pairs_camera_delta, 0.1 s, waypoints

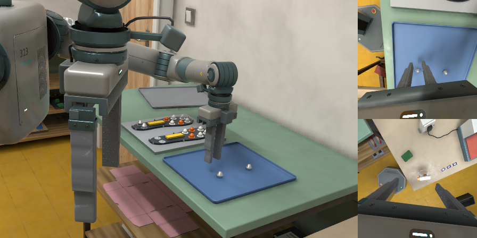R -104 83 534, -7 93 36, -5 35 -93, 128. L 103 115 1233, -8 93 35, 71 -20 68, 30. Base. Camera 595, 7 -93 -36

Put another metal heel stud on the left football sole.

R: position x=+0 y=+0 z=+0 rotation rx=+0.0 ry=+0.0 rz=-0.1 | L: position x=+23 y=+26 z=-24 rotation rx=+1.1 ry=-15.6 rz=-6.6 | base forward=+0 left=-1 turn_left=+0.0
